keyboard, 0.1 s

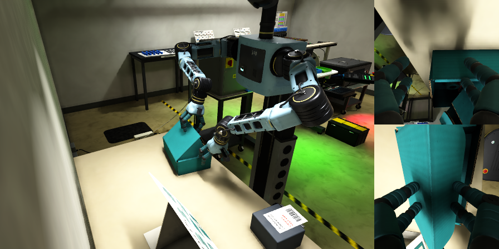R 11 534 1001, -26 96 -10, 90 28 33, 47, tips 18 -32 130, 19 31 131, -19 30 130, -19 -32 131. L 107 612 866, -18 91 38, -94 -4 -35, 79, tips 18 48 131, 19 -48 131, -19 -48 131, -19 48 131. Base. Camera 689, 0 46 89, 100 1 0

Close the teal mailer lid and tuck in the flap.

R> d5 f9 w2 k1 j3 thumb 0 -2 0 middle 0 1 0 ring 0 -2 1
